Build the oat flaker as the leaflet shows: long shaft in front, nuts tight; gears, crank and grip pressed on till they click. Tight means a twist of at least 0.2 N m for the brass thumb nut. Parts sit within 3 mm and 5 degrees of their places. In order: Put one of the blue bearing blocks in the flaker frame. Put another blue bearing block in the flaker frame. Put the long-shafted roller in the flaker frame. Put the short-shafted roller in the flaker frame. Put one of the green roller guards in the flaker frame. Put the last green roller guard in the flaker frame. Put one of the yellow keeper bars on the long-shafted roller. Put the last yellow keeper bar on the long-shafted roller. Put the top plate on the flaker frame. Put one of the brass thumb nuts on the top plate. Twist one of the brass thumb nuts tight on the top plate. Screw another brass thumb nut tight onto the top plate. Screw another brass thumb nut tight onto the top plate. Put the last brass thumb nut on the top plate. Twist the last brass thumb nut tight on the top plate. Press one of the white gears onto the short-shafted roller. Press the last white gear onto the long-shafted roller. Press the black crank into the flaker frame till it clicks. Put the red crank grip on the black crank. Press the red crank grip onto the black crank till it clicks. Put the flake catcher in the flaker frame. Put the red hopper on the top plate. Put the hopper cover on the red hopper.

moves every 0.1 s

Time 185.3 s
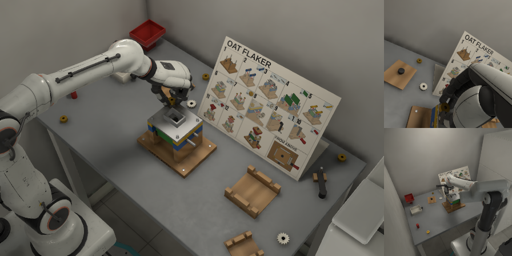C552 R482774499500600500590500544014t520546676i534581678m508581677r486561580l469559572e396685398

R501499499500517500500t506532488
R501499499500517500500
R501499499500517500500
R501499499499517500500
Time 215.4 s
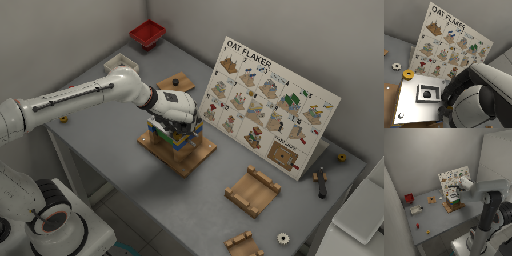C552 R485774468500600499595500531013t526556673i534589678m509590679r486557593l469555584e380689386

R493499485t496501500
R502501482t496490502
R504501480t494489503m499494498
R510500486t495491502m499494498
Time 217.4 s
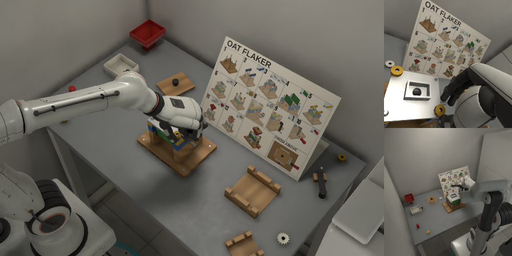C552 R490774464499600499595501531028t516539677i534589678m509589678r486557594l469555585e379689388

R497499521t506505499
R495499517t508508499
R484499504t510514498
R482499492t507514497
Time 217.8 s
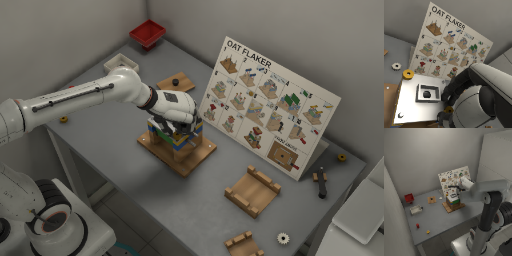C552 R485774468500600499595500531023t523545676i534589678m509590678r486557594l469555585e380689386

R492499485t501503499
R502500482t498498501
R504501481t497496501m499493498
R510500487m499495499
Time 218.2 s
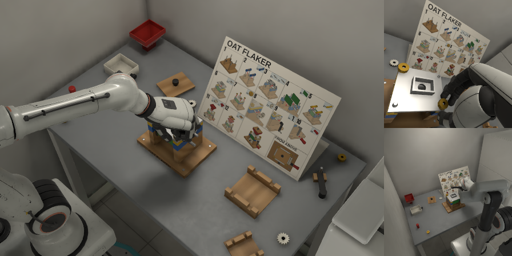C552 R486774462500600500595500531025t523545676i535594679m509589678r486557594l469555585e375691384

R521501496i498494498m500499500
R518500507i498495498m500501500
R502500513i500499500
R490499510i500501501
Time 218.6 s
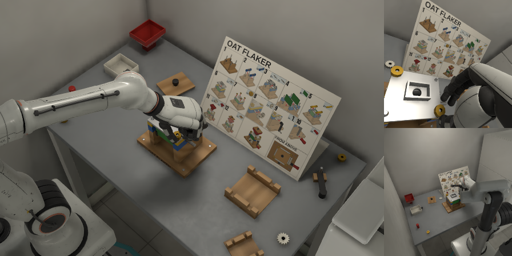C552 R490774463499600499595501531028t515540677i533588678m509589678r486557594l469555585e379689388

R489500505t506505500
R493500502t508506500
R497500501500500500500t505506499
Rt504505499
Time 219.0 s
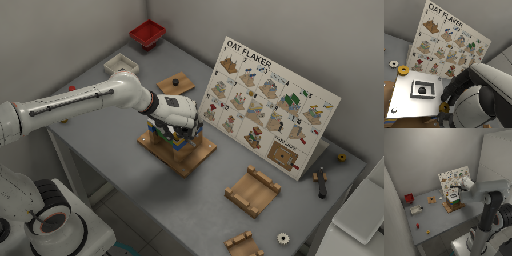C552 R488774464500600499595500531025t523543677i533589678m509589678r486557594l469555585e378689386

hold
Rt502504499
Rt499501500i500494500m500496501
hold
Ri500493500m500495500
Ri500493499m500494499
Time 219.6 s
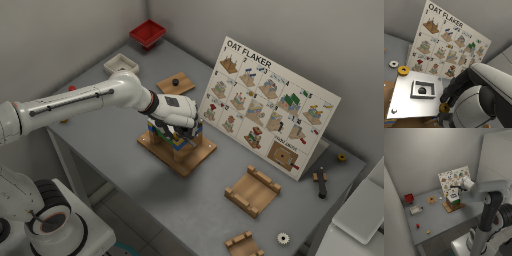C552 R488774464500600500595500531021t522542677i534584679m509585678r486557594l469555585e378689386

R500500499t499501499i500499499m500494499
Ri500500499m500495500
Rt500509498i499495499m500498499r500500499
Rt501521495i498488497m500493496r500501496l501501497
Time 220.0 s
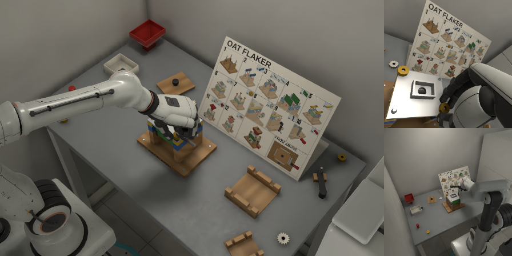C552 R488774464500600500595500531018t522543677i534583678m509581678r486557594l469555585e378689386

Rt502527492i497485495m499490494r500500496l501501496
Rr500500496
Rt502526492i497485495m499489495r500500496l501501496
Rt503527491i497484494r500500496
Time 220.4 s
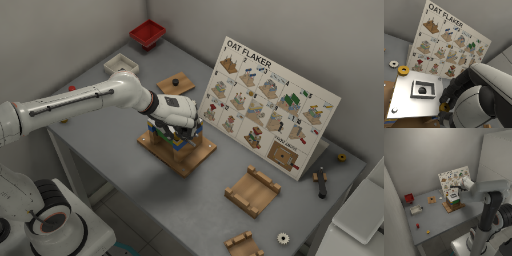C552 R487774464500600500595500531015t521545677i534581678m508580677r486557589l470557580e378689386

Rt503525492i497485495m500490496r500501496l501501497
Rr500501496l500501497
Rm500490495r500501496l500501497
R500500500500504500500
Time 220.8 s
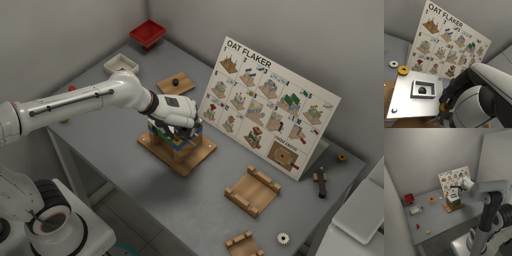C552 R488774464500600500595500531014t522545677i534581679m508580678r486558584l469558576e378689386

R500500499500511500500r500501497l500501497
R500500499500516501500
R500500499500518501500r499502498l500501498
R500500499499518500500t505527491i496485494m499488494
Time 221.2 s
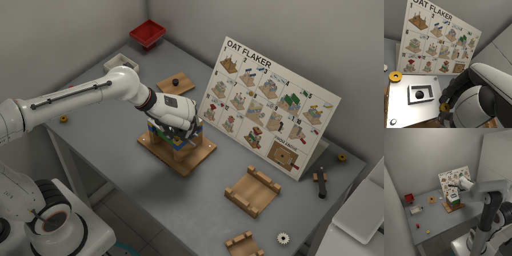C552 R487774464500600500599500511015t519545676i535580679m509581678r486559581l469559573e381689386

R501500499499517500500r499502499
R501499499499517500500t507527491r500502499
R500499499499518500500t507531490i496484494m500487494
R500499499500518500500t507534488i496482493m500485493
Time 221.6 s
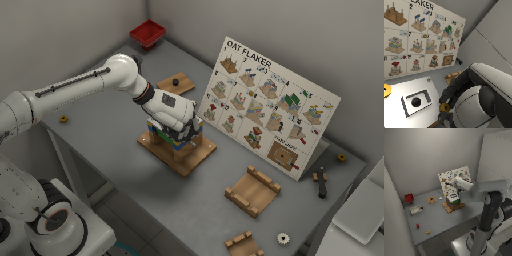C552 R488774464500600500599500488014t520545676i534580678m508581677r486561580l469560572e387687388

R500500499500517501500t508536487i496481492
R500500499499517501500t508532489i496483493m499486493
R500499499499518501500t509535487i495481492m498484492
R500499499500518501500
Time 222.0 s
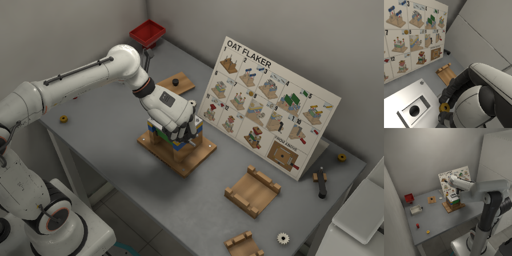C552 R487774464500600500591500459014t519545677i535580678m509581678r486561580l469560572e392686394

R500500499500518500500
R500499499499518500500t510535487
R500499499499517501500
R500499499500517501500
